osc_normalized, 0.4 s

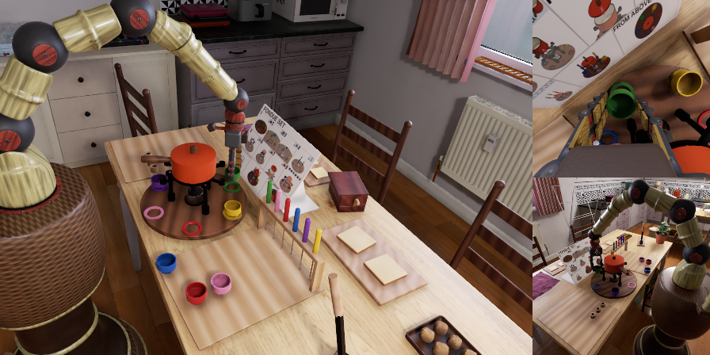R 650 -187 96, -1 0 -100, -82 -58 0, 54. Base. Camera -231 -1028 927, 65 50 -57, 65 -75 7

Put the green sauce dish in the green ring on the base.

[-0.008, 0.003, -0.095, 0.000, 0.000, 0.000, 0.32, 0.000, 0.000, 0.000]
